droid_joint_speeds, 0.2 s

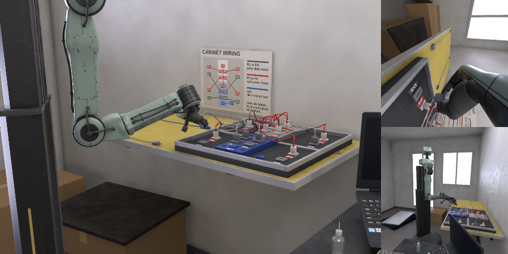R joints -7 -8 118 59 -81 -130, 471 247 109, 69 48 -55, -56 83 3, 9, tips 20 36 148, 21 74 150, 9 54 76, -13 52 68. Torso joints 731. Base. Camera 161 -1481 531, 15 96 -24, 99 -16 -2

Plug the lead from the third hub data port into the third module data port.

[0.13, 0.00, -0.33, 0.11, -0.12, -0.62, 1.00, 0.000, 0.000, 0.000, 0.000, 0.000, 0.000, 0.000, 0.000, 0.000, 0.000, 0.000, 0.000, 0.000, 0.000, 0.000, 0.00]
